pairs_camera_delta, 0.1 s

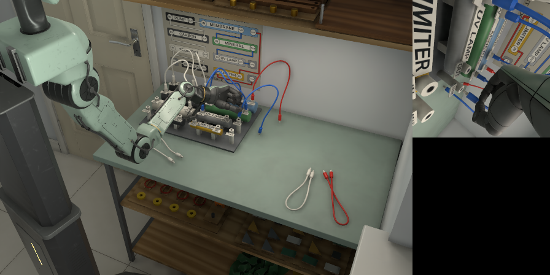R 153 -120 1848, 91 41 -11, 30 -43 85, 0, tips 25 45 130, 25 62 131, 8 54 76, -13 52 67. Base. Camera 1249, -4 -76 -65

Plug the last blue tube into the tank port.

position x=+0 y=+2 z=+2 rotation rx=-0.1 ry=+1.0 rz=+0.3 thumb thumb_x=-1 thumb_y=+14 thumb_z=-8 index index_x=+3 index_y=-12 index_z=-8 middle middle_x=+0 middle_y=+0 middle_z=-1 ring ring_x=+0 ring_y=+0 ring_z=+0 | base forward=+0 left=+0 turn_left=+0.0
